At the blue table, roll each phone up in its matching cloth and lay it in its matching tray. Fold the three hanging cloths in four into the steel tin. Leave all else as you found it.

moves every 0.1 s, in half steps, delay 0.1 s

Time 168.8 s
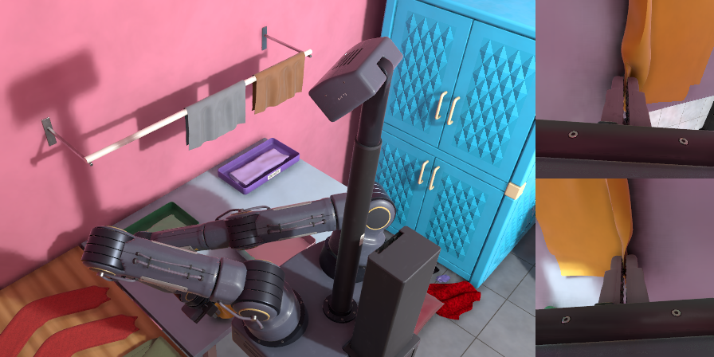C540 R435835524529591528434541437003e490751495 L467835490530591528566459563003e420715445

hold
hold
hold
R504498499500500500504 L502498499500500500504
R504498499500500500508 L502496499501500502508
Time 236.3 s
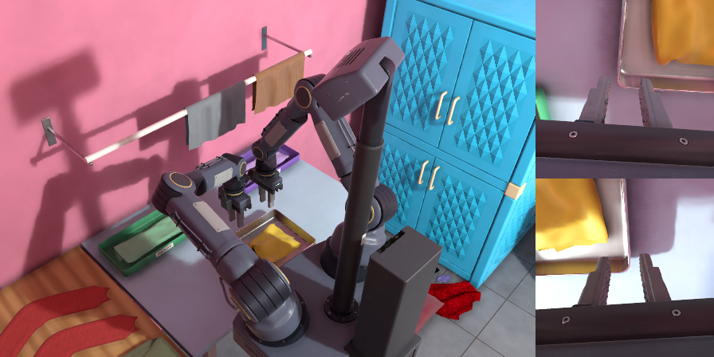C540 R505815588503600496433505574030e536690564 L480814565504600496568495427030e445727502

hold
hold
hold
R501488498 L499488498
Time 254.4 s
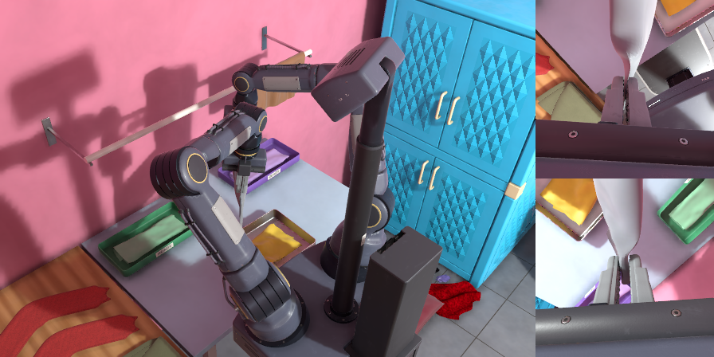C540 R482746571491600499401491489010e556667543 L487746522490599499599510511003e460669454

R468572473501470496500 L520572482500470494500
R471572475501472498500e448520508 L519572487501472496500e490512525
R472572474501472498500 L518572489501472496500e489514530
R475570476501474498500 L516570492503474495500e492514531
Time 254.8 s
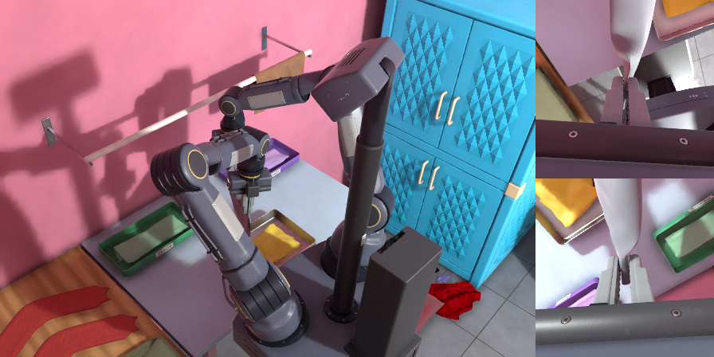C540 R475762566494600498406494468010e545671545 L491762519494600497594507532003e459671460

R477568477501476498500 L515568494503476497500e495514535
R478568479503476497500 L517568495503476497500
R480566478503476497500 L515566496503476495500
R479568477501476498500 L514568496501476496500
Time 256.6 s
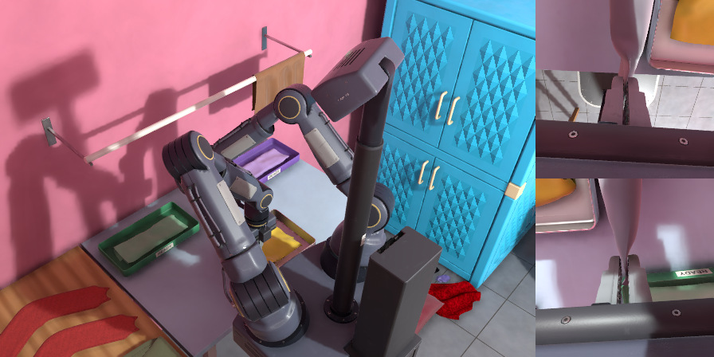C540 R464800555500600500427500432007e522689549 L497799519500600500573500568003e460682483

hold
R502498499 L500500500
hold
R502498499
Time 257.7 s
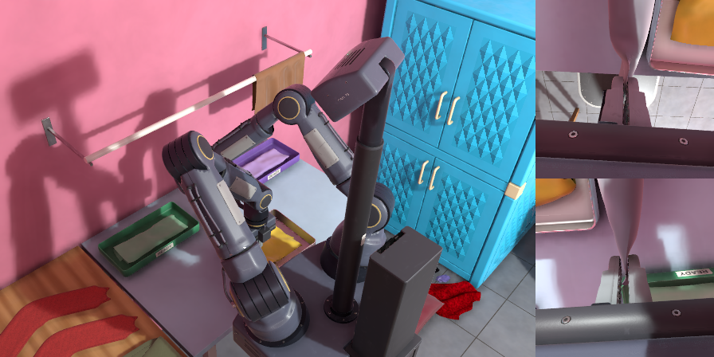C540 R463801554501600501427501432007e520690548 L496800518500600500573499569003e460682483

R482520478505500497500 L482520480503500497500
R481522474505500497500 L480524478505500497500
R479524475505500495500 L477526477505500495500
R479524477505500495500 L477526477505500495500
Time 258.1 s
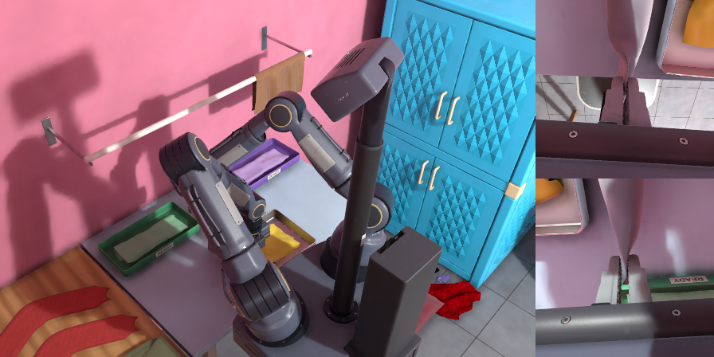C540 R459805550504600504428506431007e513694543 L492805514503600504572495569003e457683482

R477524477505500497500 L477526477505500495500
R477526477507500494500 L479526477507500494500
R479528477507500494500 L477528475507500494500e481512497
R477528475507500494500 L477530475507498494500e481514499
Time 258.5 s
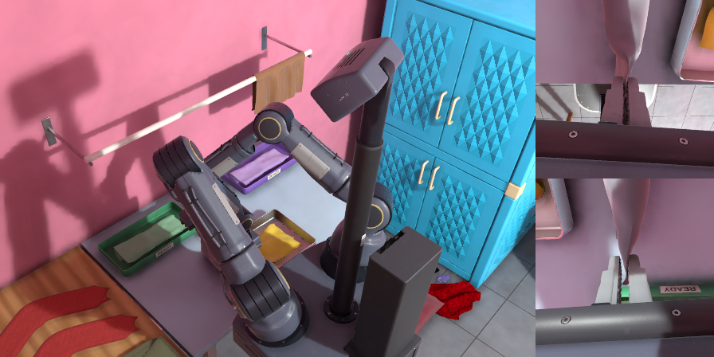C540 R454811545509599508428512432007e506701538 L487811509508599508572489568003e454685481

R477530475508500492500 L475530476509498494500e486514502
R477530475508500492500 L477528475508500492500e481516499
R477530475509500494500 L479530475508500492500e455530485
R477528475509500494500 L479530475508500492500e428546463
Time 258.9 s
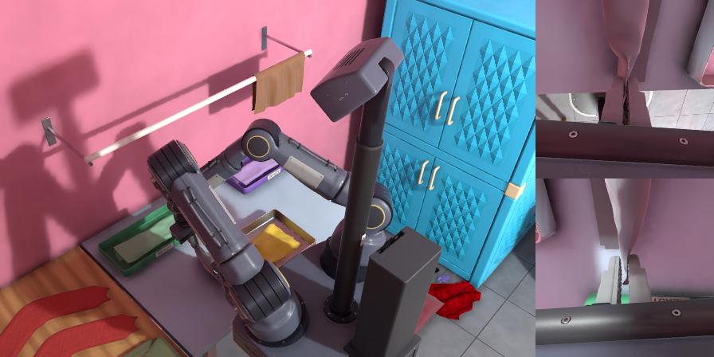C540 R448818540514598514429520433007e498710530 L481818504514598513571481568003e448689479

R477528477508500492500 L479528477508500492500e422552448
R480526478506500492500 L480524478507500494500e432548448
R482526478507500494500 L480526478507502494500e443546449
R482524480507500494500 L480524480509502494500e454542450
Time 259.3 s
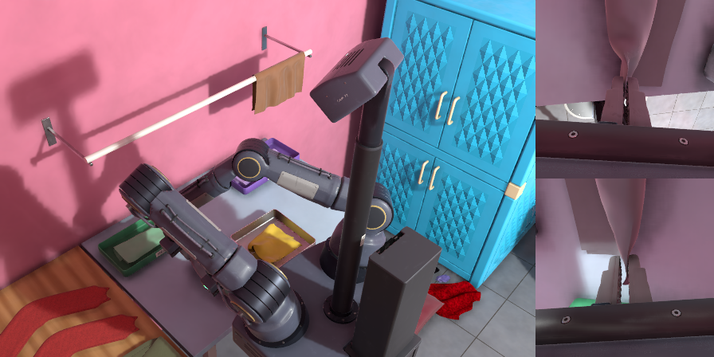C540 R443824535520596519430528434007e493721523 L476824499519596519569473567003e433700468

R483524482507500494500 L482524480507500494500e460538451
R480522480507500494500 L482522480507498494500e467536453
R480522480507500494500 L483522482506500492500e472532456
R483522482507500494500 L483522482506500492500e477530461
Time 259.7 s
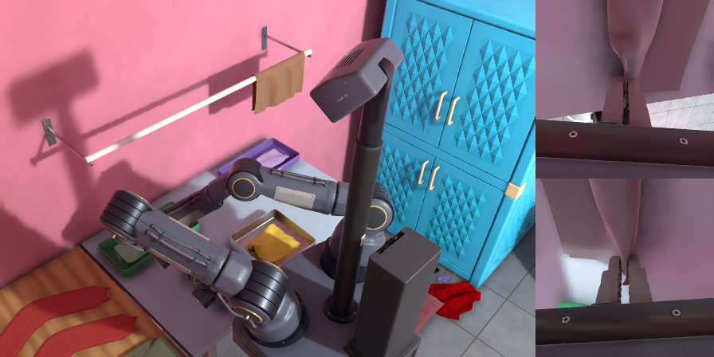C540 R438830530525594524432535436007e490734517 L472830495524594524568466565003e425708457

R486520485505500495500 L484520486507500494500
R490516486505500497500 L488516487505500497500
R496510491503500497500 L493510489503500497500
R498506494 L496506493
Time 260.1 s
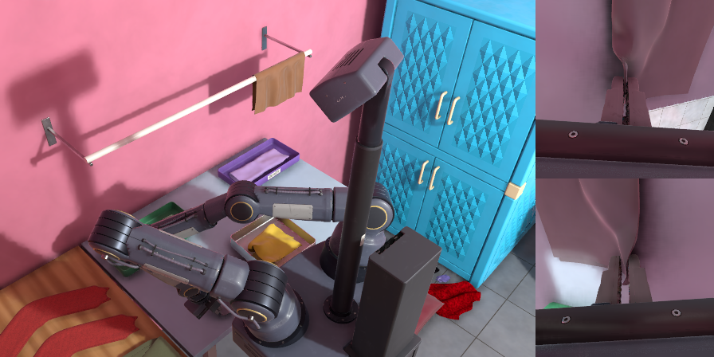C540 R435834527529592528433540437007e489747512 L468834492528592528566460563003e422712451

hold
hold
hold
hold
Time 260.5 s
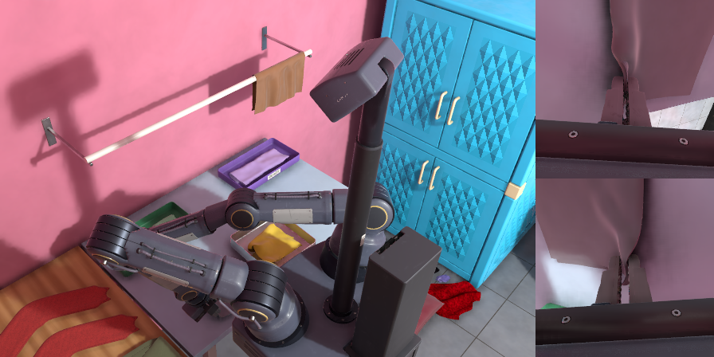C540 R435835527529591528434541437007e489748512 L468834491529592528566460563003e422713450

hold
R502496499502500499500 L502498501500500500504
R500496500502498499506 L502498501500500500510
L502498499
R501498498500500500509 L501496498500500500513
R498498494 L501496496
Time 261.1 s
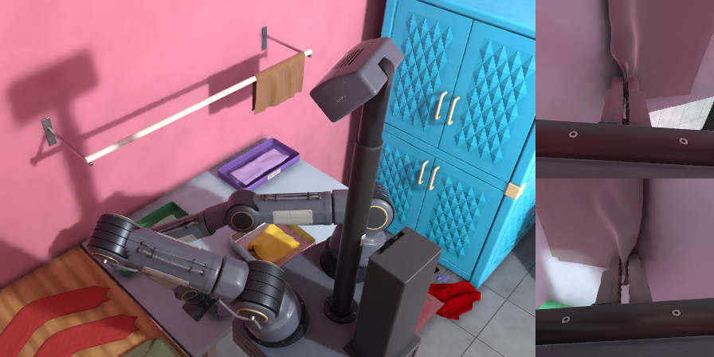C540 R434834527529591529434541437016e489750511 L468834491529592528566460563014e422712450

R496496493498500501500 L497498495
R493496489497500503500 L491498488499500502500
R488496487495500505500 L486496485495500505500
R486490485492500508500 L488492485492500508500
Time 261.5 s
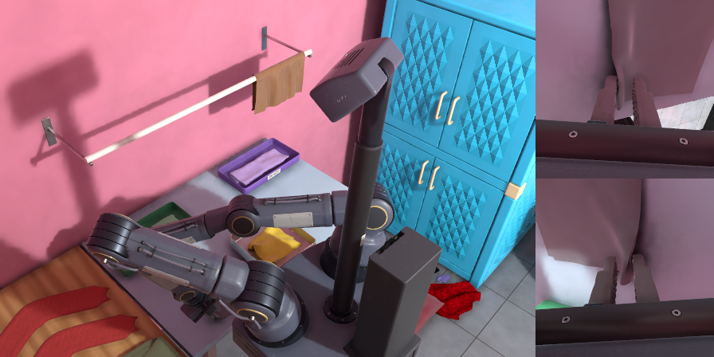C540 R432834524528592527434540436016e490754510 L466834489528592527567461564016e423710450

R490486486489500511500 L488486487489500511500
R493482489490502511500 L491484488490502511500
R496486491492502508500 L494488493492500508500
R498492494495500505500 L499494496495500505500
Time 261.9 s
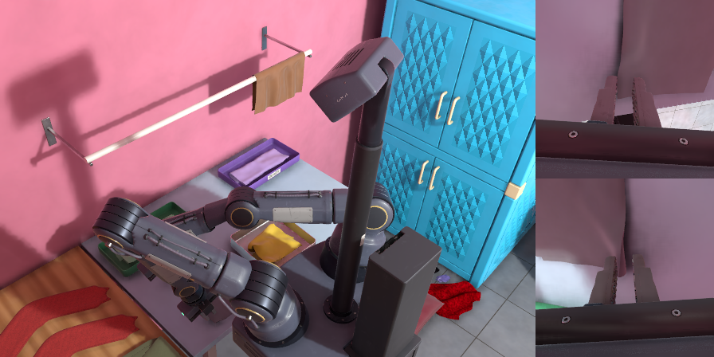C540 R429831522522595521431530434016e489745512 L463831486522595521569470566016e427703456

hold
L502498499
hold
hold
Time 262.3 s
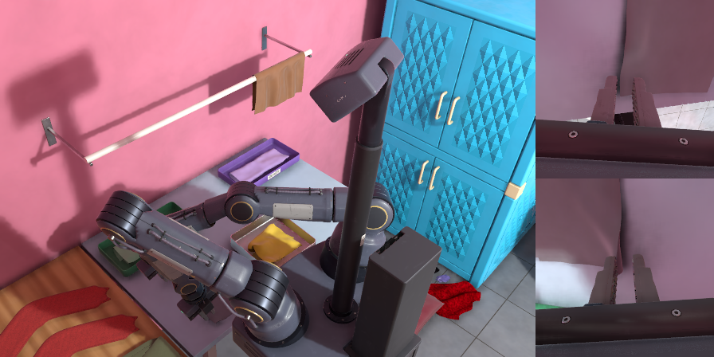C540 R429831521520596520431528434016e489743513 L463831486520596519570472566016e428702457

hold
R504498501
L504500499
R504498501
R504498501
hold
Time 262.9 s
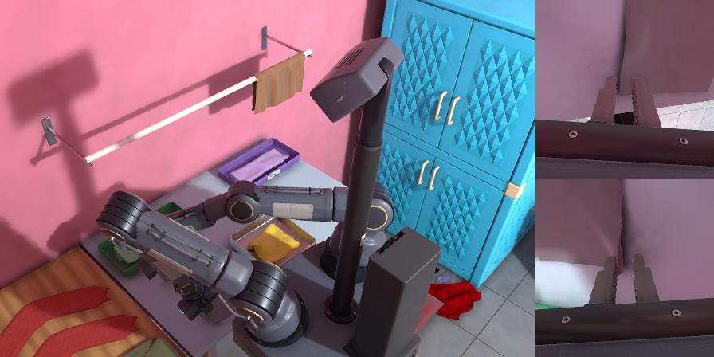C540 R429831522521596520431528434016e489742513 L463831486520596519570472566016e427702457

hold
R505494503497502503500 L502494501499502502500
R508488506494504508504 L503490503495504505504
R514480513491508513500 L505482503489508511500
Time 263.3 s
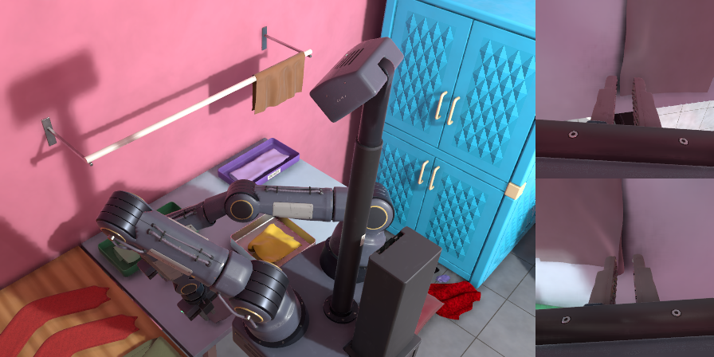C540 R429830522519596518429526434016e489738515 L463830486519596518571474566016e429700459

R519474516488512516509 L505476503486510516509
R524472521486516516500 L503474505486516516500
R528476521488518516506 L501476504488520516514
R533482524491522513500 L497482505491522513500
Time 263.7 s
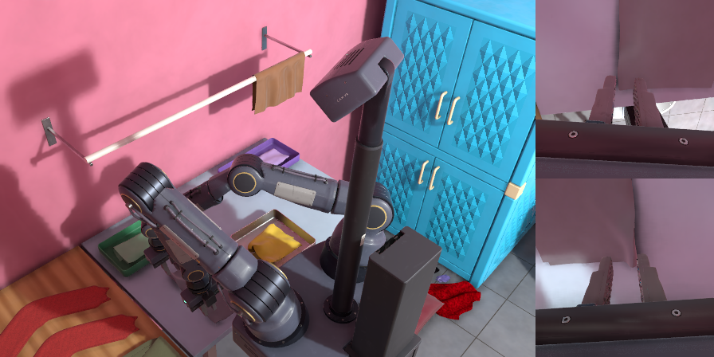C540 R433826526509599508421512440030e493721526 L463826487510599507579488560030e445690477

R537486523492524508505 L499488502494524510506
R539490521496528507500 L497492503496526507500
R542492520498530507505e520458511 L495492503495530505505
R544492519497532505500 L491494506497532505500
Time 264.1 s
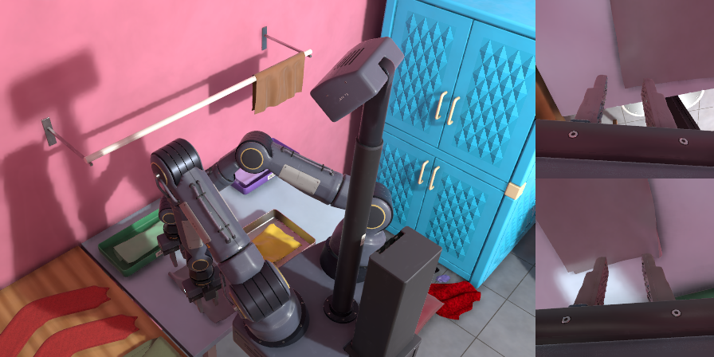C540 R441823531503600502410504456040e498711531 L462823488504600502589496545041e458686486

R546492517497534505506 L492494508500534506505
R543496513499532502500 L489496507499532504500
R544496511499534502505 L488496509499534504505
R541496508501534502500 L487498512499534502500
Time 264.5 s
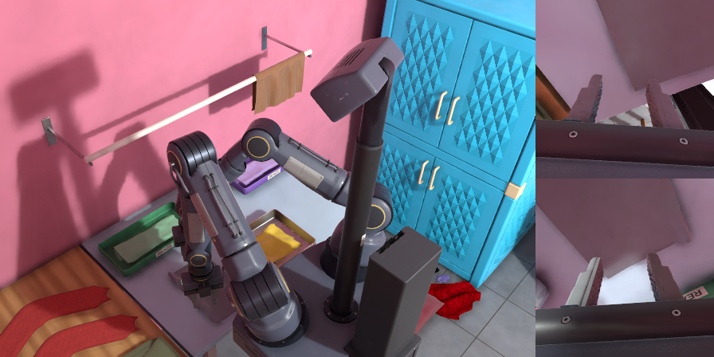C540 R450822534500600500402500480051e502703533 L459822490501600500598499521051e464685490

R536498505500532500504 L489500511500532500504e506502509
R535500499500532500500 L489500511500532500500e499504502
R533500500500530500504 L485500512501532502504e501504504
R532500496500530500500 L487500514500530500500
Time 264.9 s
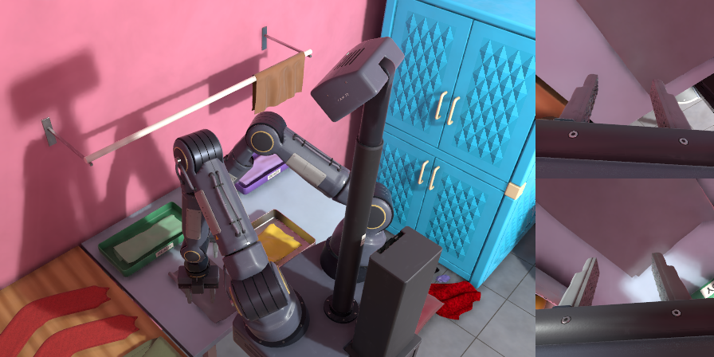C540 R458822535499600500400499505059e504699531 L456822493500600500600500495059e465686492

R530502496500530500504 L490502515500530500504
R529502492500532500500 L488504518500532500500
R527504491500532500504 L489504520500532500504e508510516
R524506489500532500500 L491504519500532500500e513510519
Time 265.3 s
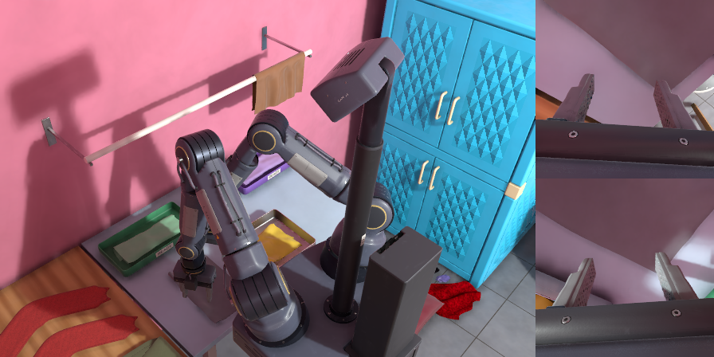C540 R464823534499600500404499528067e505697528 L453823497500600500596499472067e466687494

R524506488500530500504 L493504520500530500504e511510518
R523506486500530500500 L493506520501530502500e506512515
R521508484499532498500 L495508520502532501500e504512514
R519510485499532498500 L497512519502532499500e502516514
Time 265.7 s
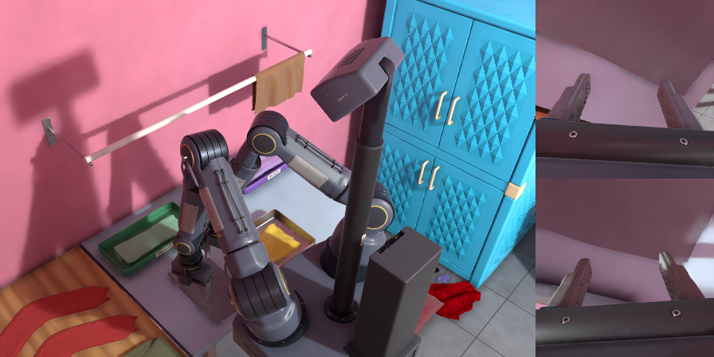C540 R469824531499600500413499550071e504696524 L451824501500600500587500450071e468690497

R517514485500530500500 L497514519500530500500
R512518484501528502500 L499518519500528500500
R509520487500524500500 L500520516500524500500
R506516490500516500500 L501516510500516500500
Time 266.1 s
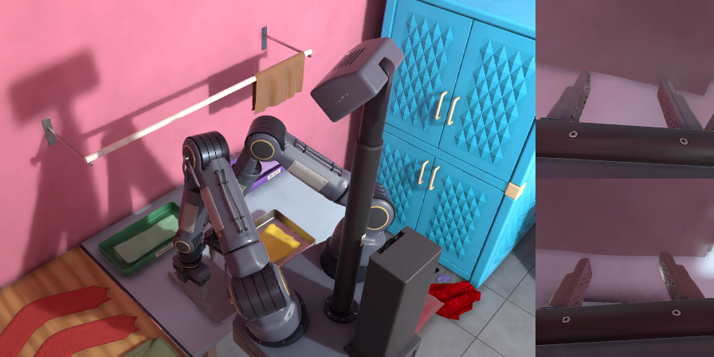C540 R472828528500600500426499568071e502698520 L450828505500600500574500432071e467694500

R505508495500510500500 L502508506500510500500
R503502497
L502500501
hold
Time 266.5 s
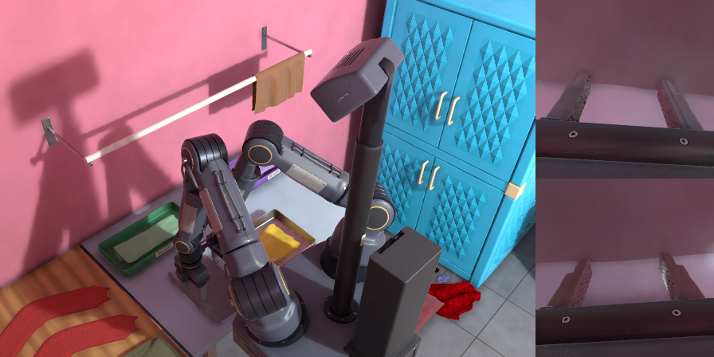C540 R472830527500600500431500572071e501699519 L450830507500600500569499428071e467695501

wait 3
L499498498
R501500498
hold
L502498499
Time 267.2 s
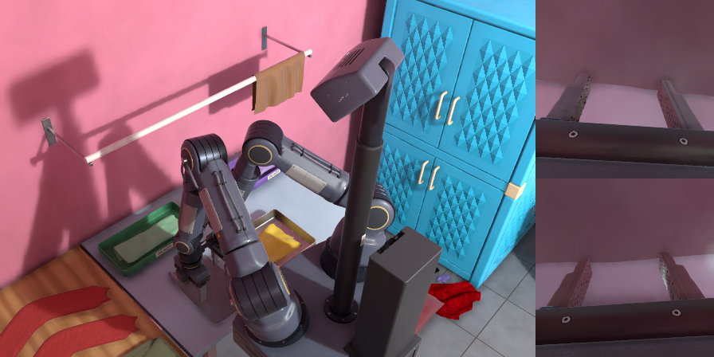C540 R472830527500600500431500572071e501699519 L450830507500600500569499428071e467695501

hold
hold
R502502499500502500500 L502502499500502500500
R502506499 L502506499
R502514499500504500500 L500514500501504502500
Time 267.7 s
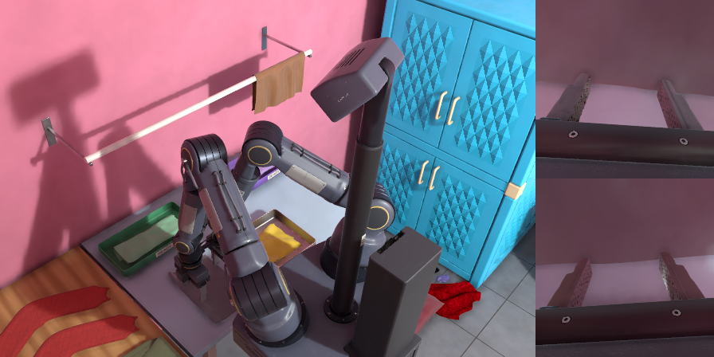C540 R472831527500600500432500573071e501700519 L450831507501600500568499427071e466696501

R501518498 L501518502501504502500e492518510
R501518498500504500500 L501520502500504500500e495520512
R501518498500504500500 L501518502502504499500e492520510
R501514498500504500500 L501514502502504499500e493514506
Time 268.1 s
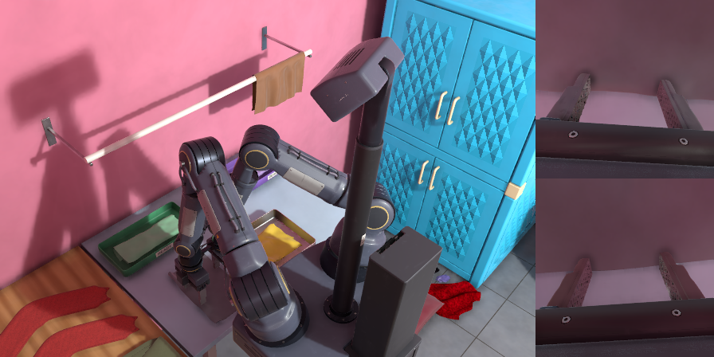C540 R472835527500600500434500575071e499703519 L450835507500600500566500425071e465699503

R501508498 L502508499e492510502
R502504499 L502504499e496506501
Le498502501
hold
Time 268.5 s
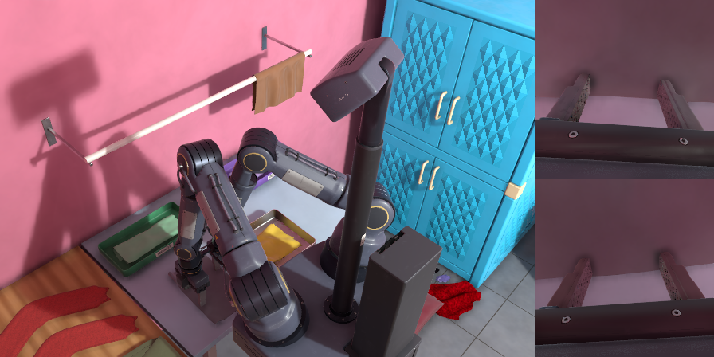C540 R472836527500600500435500576071e498704519 L450836507500600500565500424071e463701503

hold
hold
R502502499 L502502499
R502506499 L502504499
R502508499 L502506499
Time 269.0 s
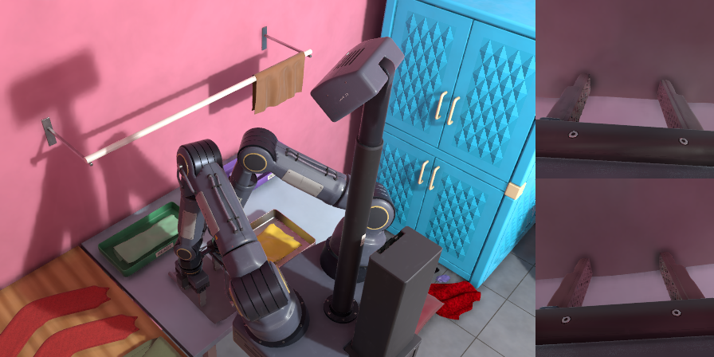C540 R472837527500600500435500576071e498705519 L450837507500600501565500424071e463701504

R502508499 L502506499
L502508499
R502508499500500500494 L502508499500502500494
L502506499
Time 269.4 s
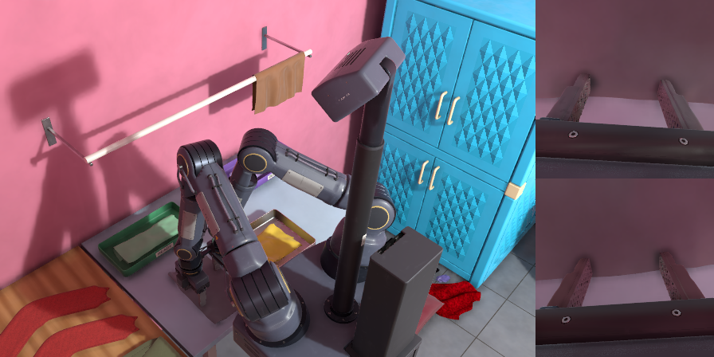C540 R472837527500600500434500576071e498705519 L450837507500600500565500424071e463701504

R502508499500502500494
R502506499
L501506498
hold
R504506499500500500494 L501504498500500500494
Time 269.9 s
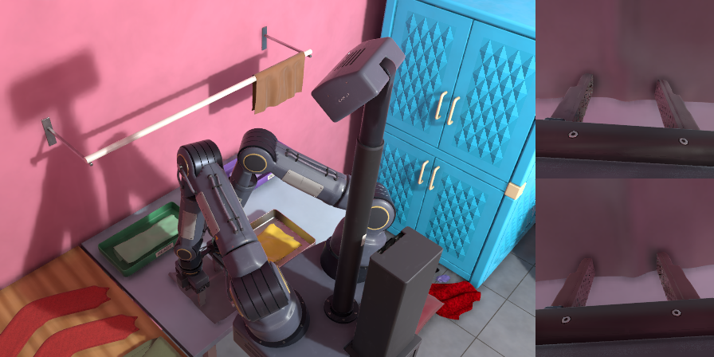C540 R472837527500600500435500576065e498705519 L450837507500600501565500424065e463701504

hold
R504506499500500500494 L501506498499500502494
hold
R504506499500500500494 L502506499500500500494
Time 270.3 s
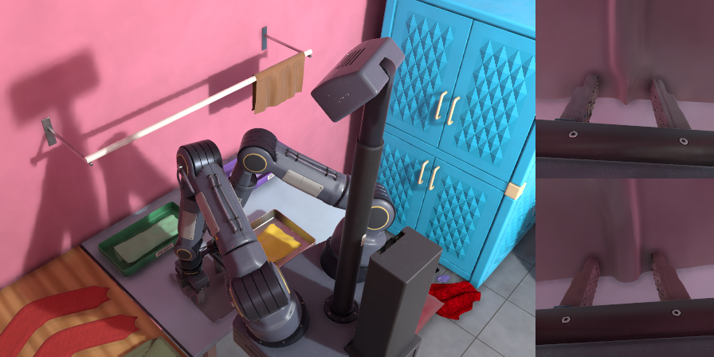C540 R472837527500600500435500576054e498705519 L450837507499600500565500424054e464701504

hold
R504506499500500500494 L502506499500500500494
hold
R504508499500500500494 L501506498500500500494
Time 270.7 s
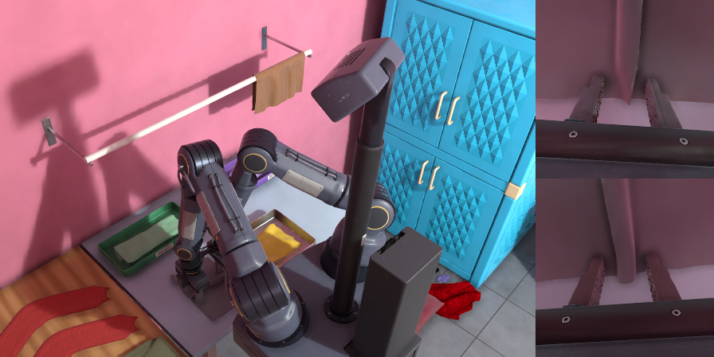C540 R472837527500600500435500576042e498705519 L450837507500600500565500424042e464701504

hold
R502506501500500500493 L501506498500500500494
hold
R504506499500500500494 L501506498500500500493
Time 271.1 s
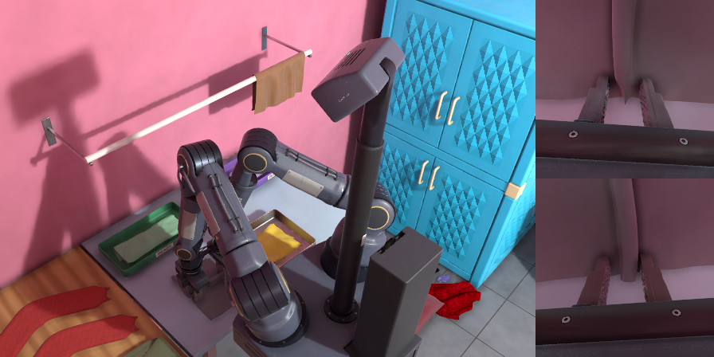C540 R472837527500600500435500576030e498705519 L450837507500600501565500424031e463701504

R504508499
R504508499500500500494 L501506498500500500494
R504506499
R504506501500500500494 L501506498498500501494
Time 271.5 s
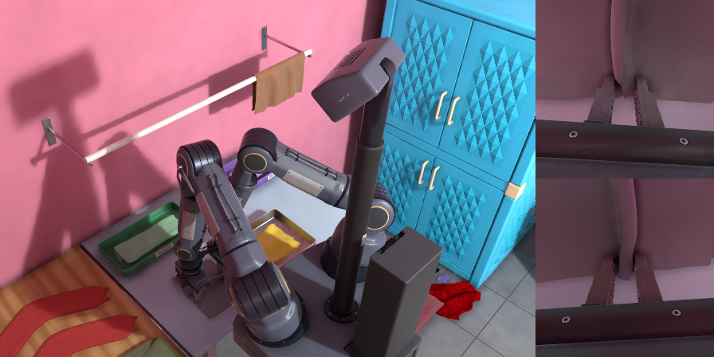C540 R472837526499600500435500576020e498705519 L450837507500600501565501424019e463701503

hold
R504508501500500500493 L502506499500500500493
R504508499499500498493 L502506499500500500493
R504506499499500498494
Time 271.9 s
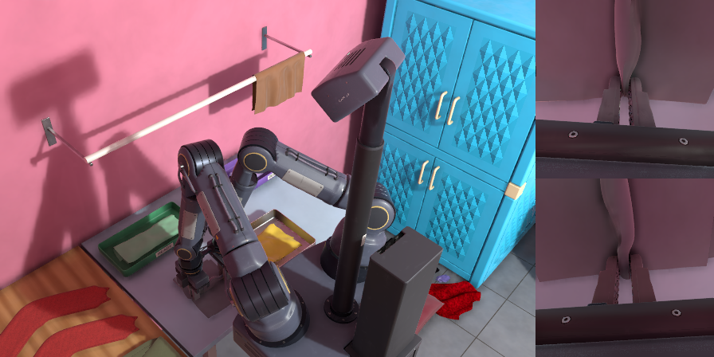C540 R472837527499600500435500576011e498705520 L450837507500600500565500424006e463701504

R504506501500500500494
R504508501
hold
hold
